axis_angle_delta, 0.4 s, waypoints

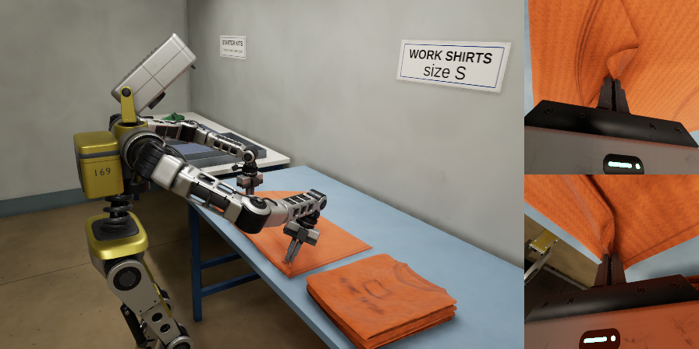R 442 -321 37, -42 0 -91, 75 -56 -35, 4. L 539 147 41, 1 0 -100, 98 18 1, 4. Base. Camera -188 -1216 724, 47 81 -34, 87 -49 2

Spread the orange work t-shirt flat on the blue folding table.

right position: -2.2 0.6 0.0; rotation: 0.13 0.25 0.96 0.7; gripper: 0.1
left position: -2.9 0.8 0.0; rotation: 0.08 0.29 0.95 1.0; gripper: 0.1
base: 2.5 0.0 -0.9
